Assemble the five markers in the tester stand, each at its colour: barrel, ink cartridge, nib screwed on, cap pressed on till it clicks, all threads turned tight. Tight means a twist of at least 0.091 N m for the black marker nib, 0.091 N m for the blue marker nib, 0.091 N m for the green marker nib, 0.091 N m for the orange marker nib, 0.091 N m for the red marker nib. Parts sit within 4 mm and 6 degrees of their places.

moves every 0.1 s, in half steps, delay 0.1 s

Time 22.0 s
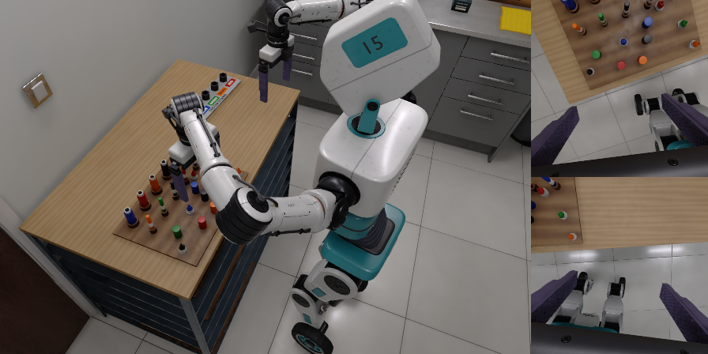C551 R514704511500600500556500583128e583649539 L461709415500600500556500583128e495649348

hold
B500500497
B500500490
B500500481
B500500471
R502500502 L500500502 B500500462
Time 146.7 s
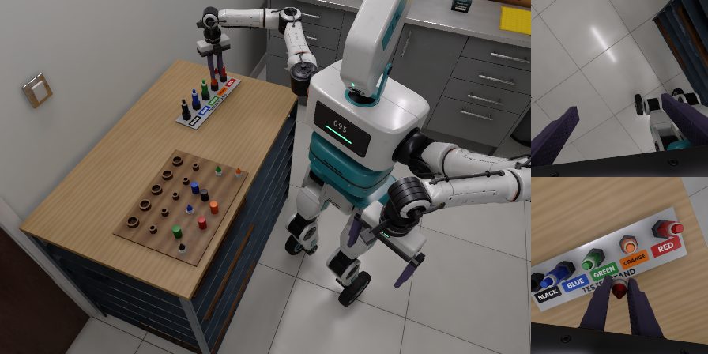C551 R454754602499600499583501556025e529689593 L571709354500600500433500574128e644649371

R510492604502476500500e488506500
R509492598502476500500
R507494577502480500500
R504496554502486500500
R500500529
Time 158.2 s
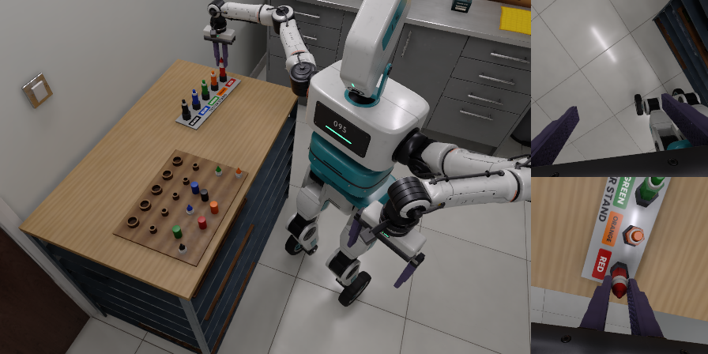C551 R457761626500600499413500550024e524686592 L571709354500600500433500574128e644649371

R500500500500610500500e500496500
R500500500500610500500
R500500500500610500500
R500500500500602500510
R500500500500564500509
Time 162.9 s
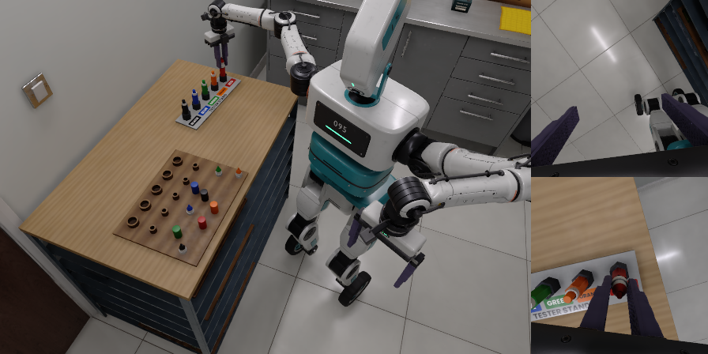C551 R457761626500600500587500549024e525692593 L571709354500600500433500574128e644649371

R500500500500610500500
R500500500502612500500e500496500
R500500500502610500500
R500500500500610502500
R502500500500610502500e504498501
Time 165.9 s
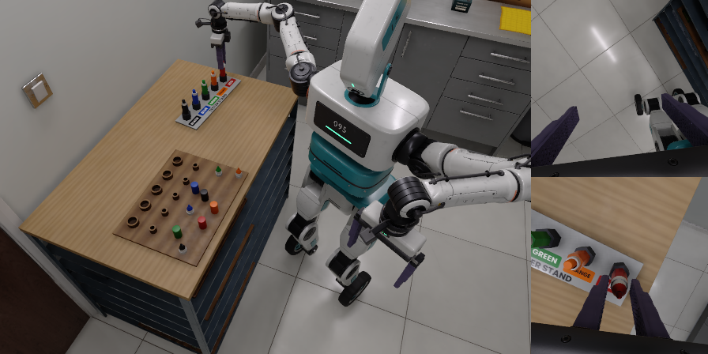C551 R457761626500600500511500599033e524684591 L571709354500600500433500574128e644649371

R500500500498402500500
R498500500498398500500e498516502
R500500500500398500500
R500500500500400500500
R500500500500400500500
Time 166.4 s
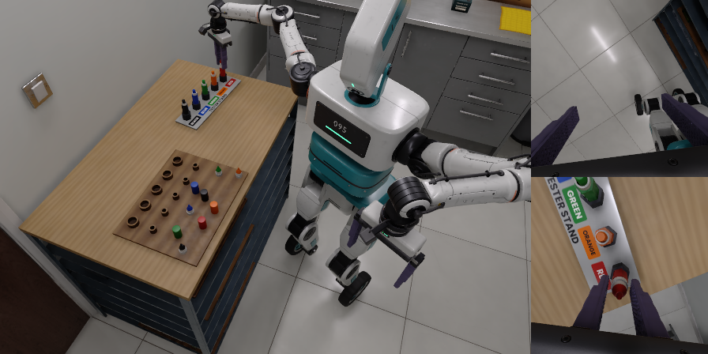C551 R457761626500600499427501569033e523686592 L571709354500600500433500574128e644649371

R500500500500400500500e504510501
R502500500500398500500
R502500500500398500500
R500500500500400500500
R500500500500406500486e500508502
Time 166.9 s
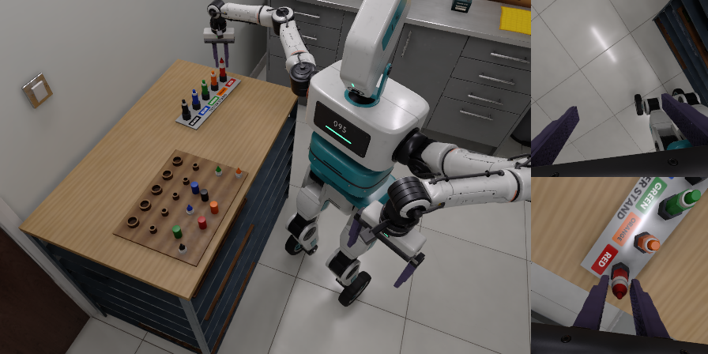C551 R457761626501600500402501480033e524688592 L571709354500600500433500574128e644649371

R500500500500442500500
R500500500500480500500
hold
hold
hold
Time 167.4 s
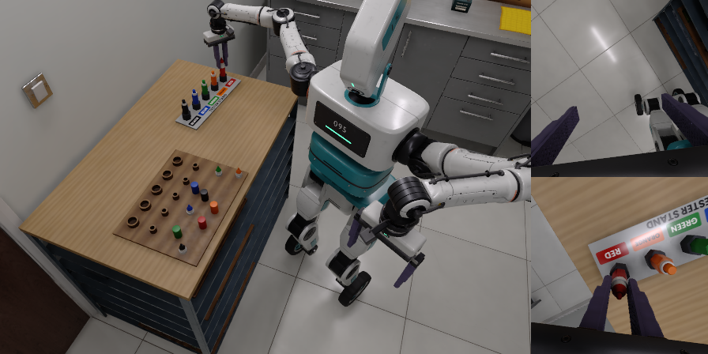C551 R457761626501600500415501447025e524689592 L571709354500600500433500574128e644649371

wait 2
R500500500500546500500
R500500500500590500500
R500500500500604500500e500500500
R500500502500606500500
R500500502500608500500
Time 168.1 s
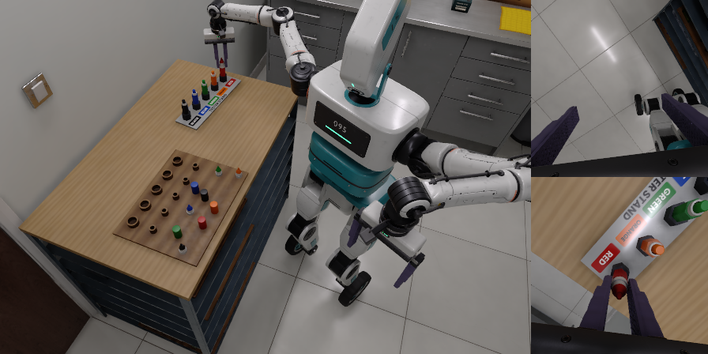C551 R457761626501600499400501508025e524688592 L571709354500600500433500574128e644649371

R500500500502606500500
R500500500502606500500e502492500
R500500502500606500500
R500500500500608500500
R500500500500604500500e500496500
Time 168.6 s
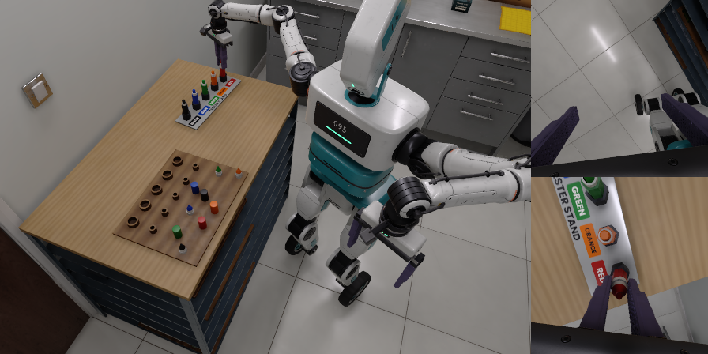C551 R457761626500600499454500589025e524685591 L571709354500600500433500574128e644649371

R500500500500586500500
R500500500500564500500
R500500500500536500500
hold
hold
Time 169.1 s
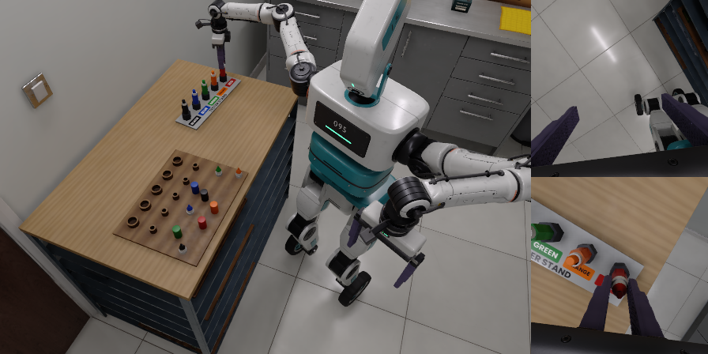C551 R457761626499600500510500599025e524684591 L571709354500600500433500574128e644649371

R500500500500492500500
R500500500500484500513
R500500500500488500500
hold
hold
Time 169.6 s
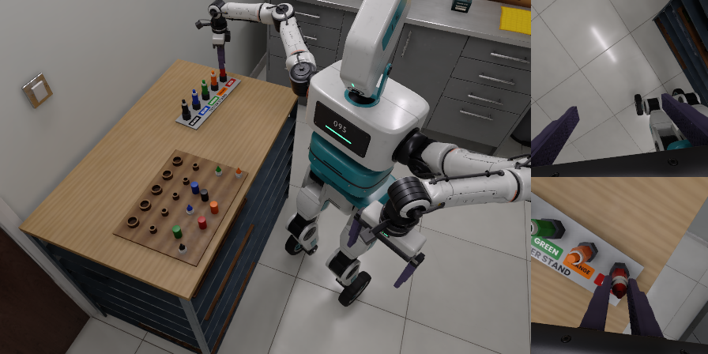C551 R457761626499600500503500600030e524684591 L571709354500600500433500574128e644649371

R500496500
R500476500
R500450500
R501424496500496500500
R502412488500490500503e507472495
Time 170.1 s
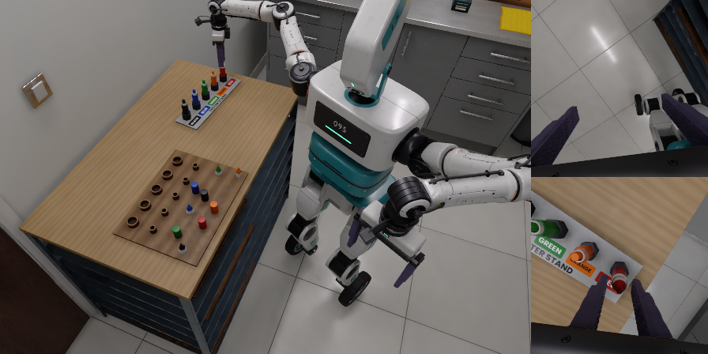C551 R457754626499600500503500600037e524680591 L571709354500600500433500574128e644649371

R508428461498464500500
R512454429498434500500
R516486409500418500500
R520510402500412500500e542504506
R518520400498408498500e533516507
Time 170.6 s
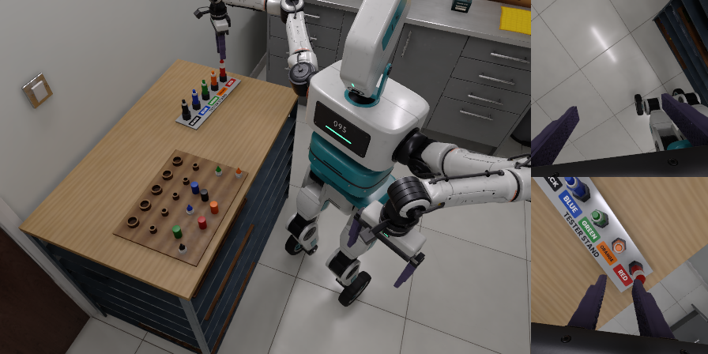C551 R460740612499600500461500592040e532675590 L571709354500600500433500574128e644649371

R518522400498408500500
R518522400498408500500
R518520398498408500500e511516504
R516520399498408500500e503520505
R518522402498410500500e495518503
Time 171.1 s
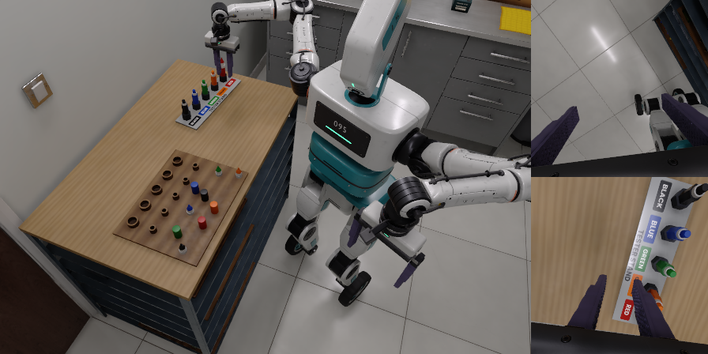C551 R465746582500600500402500520040e539679592 L571709354500600500433500574128e644649371

R518520400498410500500e487514502
R516520399498408500500e477514502
R518520400498408500500e469518502
R518520402498410500500e461516500
R518520402498410500500e450514496
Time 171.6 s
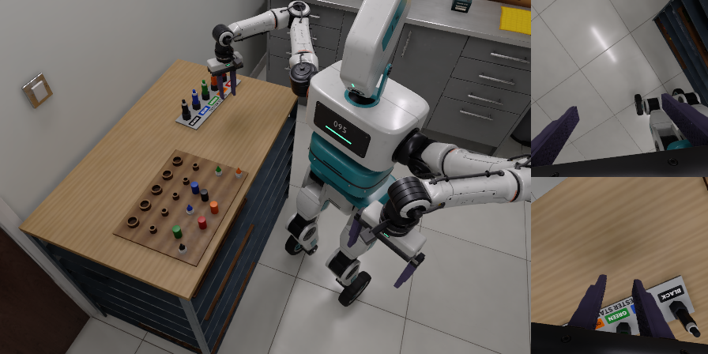C551 R469752554500600501422500437040e533683592 L571709354500600500433500574128e644648371

R518520400498410500500e438516492
R518520400498410500500e431514488
R518520402500410500500e422518484
R518520402500410500500
R516520401498410500500
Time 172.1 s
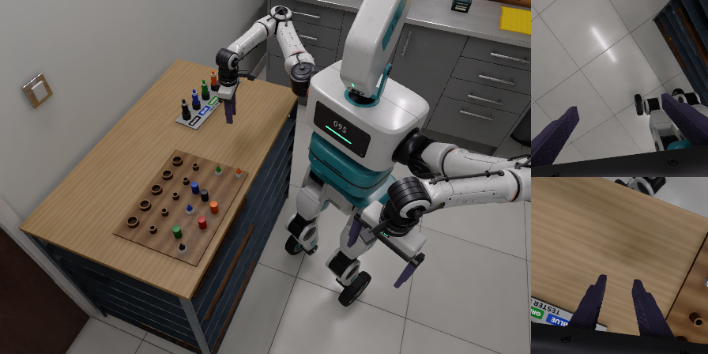C551 R474757527500600501498501400040e512688589 L571709354500600500433500574128e644649371

R518520402498410498500
R518520402498410498500
R518520400498410500500
R518518400498410500500
R518518402498410500500
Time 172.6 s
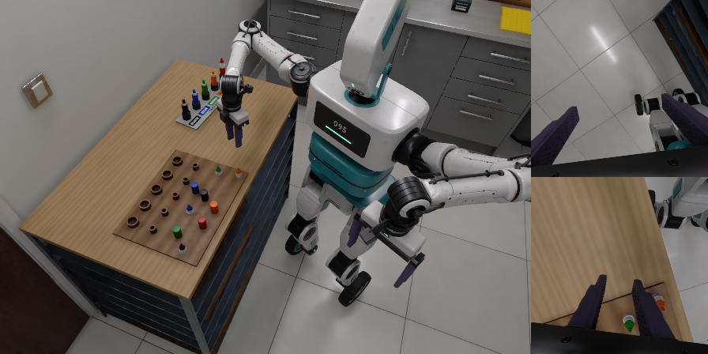C551 R479763499500600501575500434040e483697571 L571709354500600500433500574128e644649371

R515518405498414500500
R513516425498432500500e448526422
R510510449498454500500e469512449
R505504475498476500500
hold
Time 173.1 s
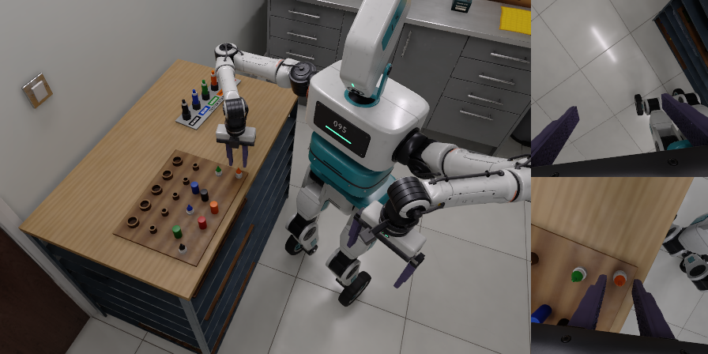C551 R482767479500600500600500492040e470703553 L571709354500600500433500574128e644649371

R500500500
hold
R500502500
R500516500
R500534502
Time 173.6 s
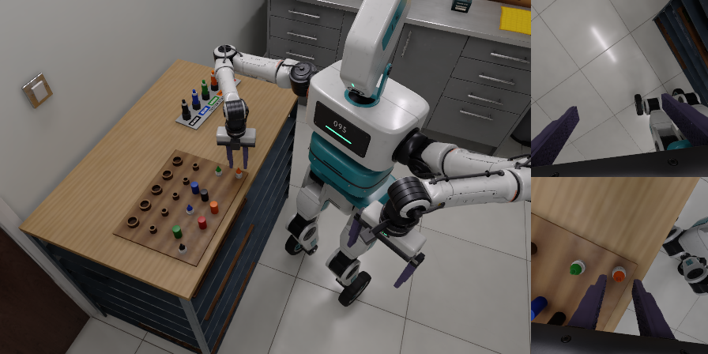C551 R482767479500600500600500493040e471704553 L571709354500600500433500574128e644649371

R500548502
R500552502500500502500
R500544500
R500530500
R500516500
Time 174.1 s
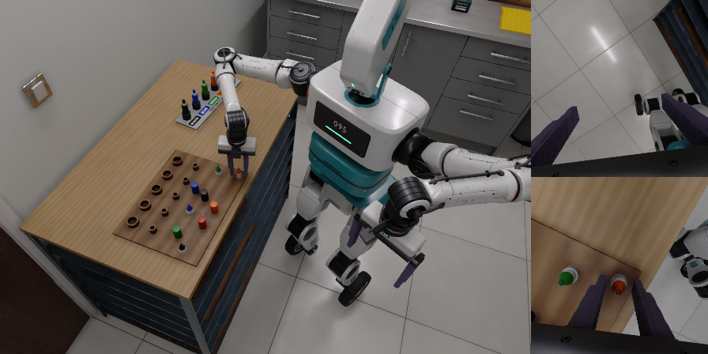C551 R482779479500600500600500493040e471707553 L571709354500600500433500574128e644649371

hold
hold
R500500500500500500479
hold
hold
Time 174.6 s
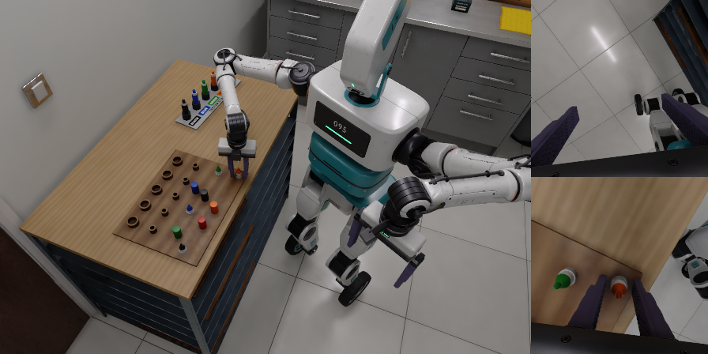C551 R482781479500600500600500493028e471707553 L571709354500600500433500574128e644649371

hold
hold
hold
R495484515500496500500
R489470535500492500500
R484470562500486500500
